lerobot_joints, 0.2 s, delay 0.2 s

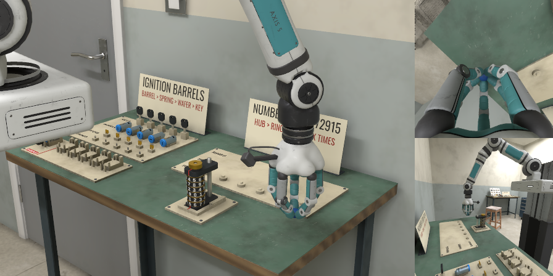R joints 22 53 101 0 26 -32, 543 -192 51, 0 0 -100, 99 17 0, 13, tips 0 -14 146, 13 -5 146, 9 12 147, -9 13 146, -14 -5 146. Torso joints 869. Base. Camera -225 -894 593, 58 74 -35, 78 -62 -1
{"j1.pos": 21.8, "j2.pos": 53.1, "j3.pos": 101.1, "j4.pos": 0.4, "j5.pos": 25.6, "j6.pos": -32.1, "grip.pos": 9, "thumb_x.pos": 0.0, "thumb_y.pos": -14.0, "thumb_z.pos": 146.3, "index_x.pos": 13.2, "index_y.pos": -4.6, "index_z.pos": 146.1, "middle_x.pos": 8.6, "middle_y.pos": 11.8, "middle_z.pos": 146.9, "ring_x.pos": -9.2, "ring_y.pos": 12.5, "ring_z.pos": 145.8, "little_x.pos": -14.3, "little_y.pos": -4.6, "little_z.pos": 146.3, "t1.pos": 869.0, "forward.pos": 0.0, "left.pos": 0.0, "turn_left.pos": 0.0}

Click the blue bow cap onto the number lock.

{"j1.pos": 18.2, "j2.pos": 40.8, "j3.pos": 109.1, "j4.pos": 0.3, "j5.pos": 29.7, "j6.pos": -34.8, "grip.pos": 0, "thumb_x.pos": 0.0, "thumb_y.pos": -7.5, "thumb_z.pos": 143.1, "index_x.pos": 4.7, "index_y.pos": -1.5, "index_z.pos": 141.6, "middle_x.pos": 2.0, "middle_y.pos": 2.9, "middle_z.pos": 141.4, "ring_x.pos": -3.8, "ring_y.pos": 6.0, "ring_z.pos": 141.2, "little_x.pos": -4.6, "little_y.pos": -1.1, "little_z.pos": 140.9, "t1.pos": 869.0, "forward.pos": 0.0, "left.pos": 0.0, "turn_left.pos": 0.0}
